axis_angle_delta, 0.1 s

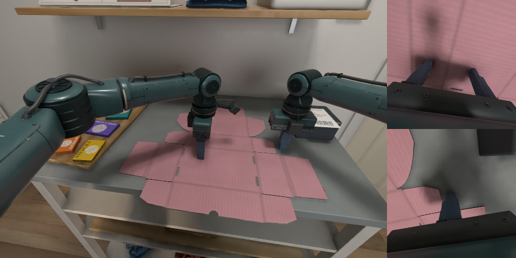R 588 -207 832, 0 -2 -100, -2 -100 2, 0. L 550 44 835, 0 0 -100, -100 2 0, 80. Base. Head 8 36. Camera 113 12 1216, 80 11 -59, 14 -99 0

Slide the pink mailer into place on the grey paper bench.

right position: 0.1 1.0 -0.2; rotation: 0.18 0.98 0.05 0.2
left position: 0.0 0.0 -1.2; rotation: 0.73 0.51 0.46 0.2; gripper: 8.0
base: 0.0 0.0 0.0
